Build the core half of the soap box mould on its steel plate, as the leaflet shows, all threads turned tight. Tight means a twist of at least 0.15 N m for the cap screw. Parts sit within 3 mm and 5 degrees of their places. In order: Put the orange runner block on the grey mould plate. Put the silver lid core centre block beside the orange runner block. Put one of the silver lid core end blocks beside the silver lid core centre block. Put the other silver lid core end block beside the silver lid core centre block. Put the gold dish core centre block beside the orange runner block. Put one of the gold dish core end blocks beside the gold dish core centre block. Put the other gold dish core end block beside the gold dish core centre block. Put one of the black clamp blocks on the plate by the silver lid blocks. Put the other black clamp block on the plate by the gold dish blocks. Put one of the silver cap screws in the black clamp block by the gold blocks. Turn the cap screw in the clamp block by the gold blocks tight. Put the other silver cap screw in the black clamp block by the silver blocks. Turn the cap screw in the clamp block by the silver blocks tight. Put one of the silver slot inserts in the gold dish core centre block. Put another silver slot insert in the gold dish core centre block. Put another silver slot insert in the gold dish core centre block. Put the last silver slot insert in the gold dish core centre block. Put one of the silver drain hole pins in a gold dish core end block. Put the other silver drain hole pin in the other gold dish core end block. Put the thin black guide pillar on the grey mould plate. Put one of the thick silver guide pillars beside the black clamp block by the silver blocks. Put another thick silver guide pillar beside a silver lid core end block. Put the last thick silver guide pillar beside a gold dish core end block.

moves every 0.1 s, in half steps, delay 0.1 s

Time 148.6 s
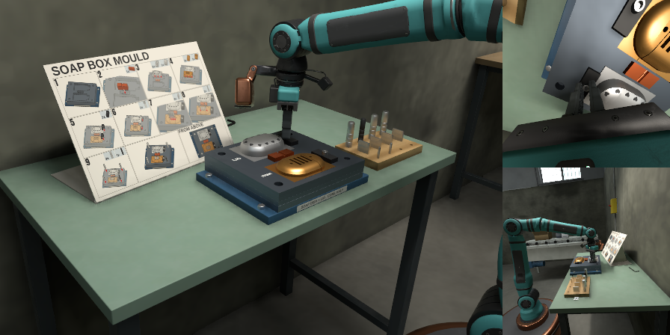C525 R526608530500600500477500403012

R501496498500646500500
R501496498500646500500
R501496498500646500500
R501496498500646500500
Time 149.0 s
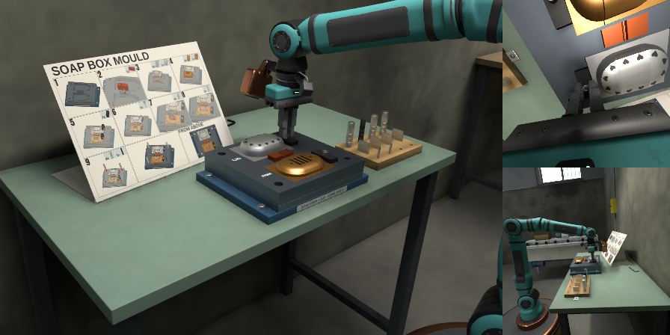C525 R526608530500600500412500452012

R501496498500646500500
R501496498501646502500
R501496498501646502500
R501496498500646500500
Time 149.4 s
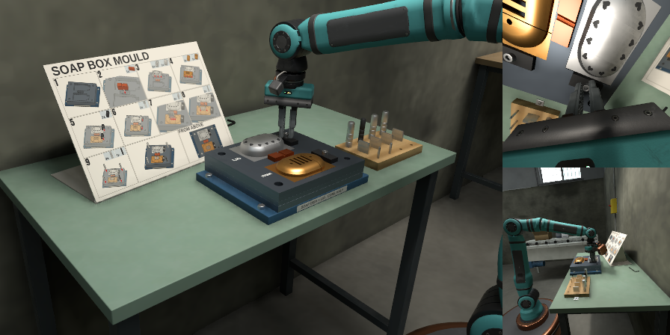C525 R526608530500600500405500532012

R501496498498646501500
R499496498498646501500
R499496498498646501500
R499496498498648501500
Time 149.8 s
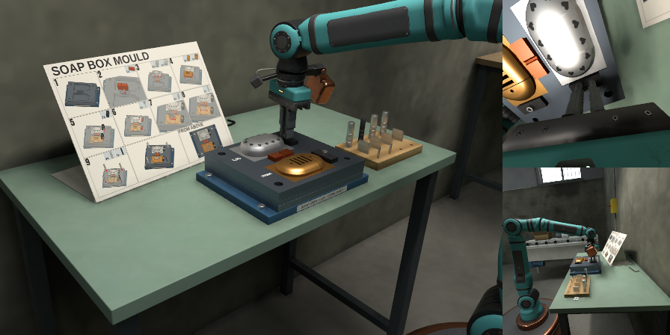C525 R526608530500600500461500592012

R499496498500648500500
R499496498500622500500
R499496498501576502500
hold
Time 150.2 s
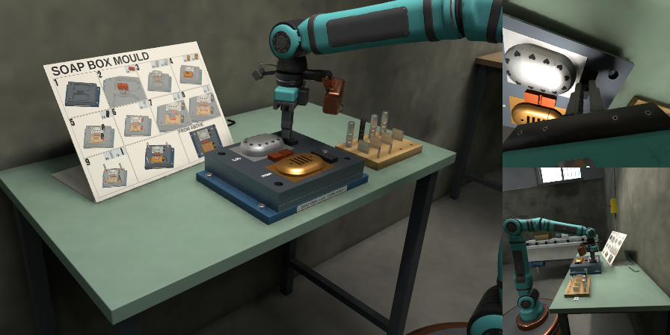C525 R526608529501600500536500593012

hold
hold
hold
R499494498498500501510
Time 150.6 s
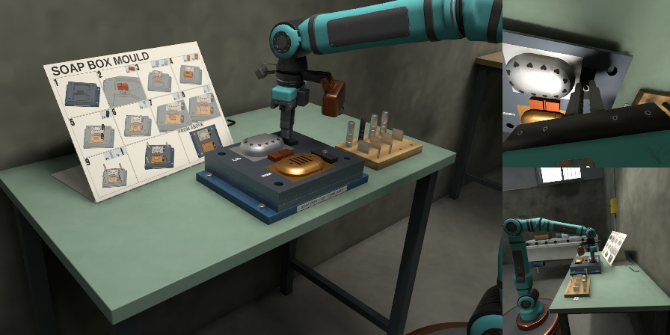C525 R526608529500600500544500590012

R499494498498500501505
R501496498500492500500
R501496498501452502500
R502498499500408500500
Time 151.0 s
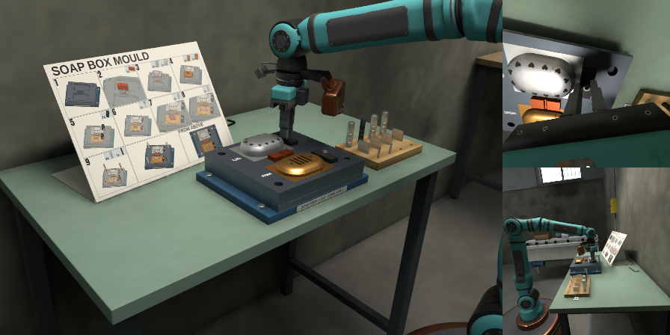C525 R526607529500600500542500591017

R502498499500374500500
R502498499500360500500
R501498498500356500500
R502498499500354500500
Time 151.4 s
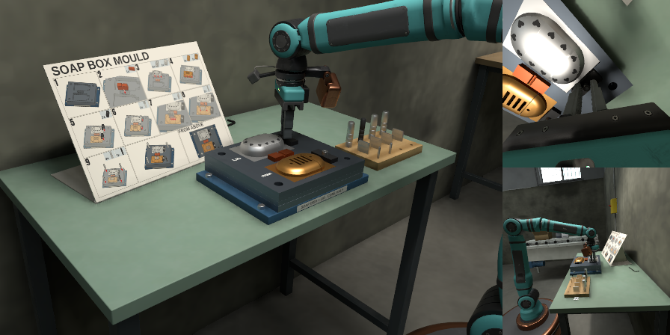C525 R526607529500600500476500597017

R502498499502354501500
R502498499502352501500
R501498498501354502500
R501498498500354500500
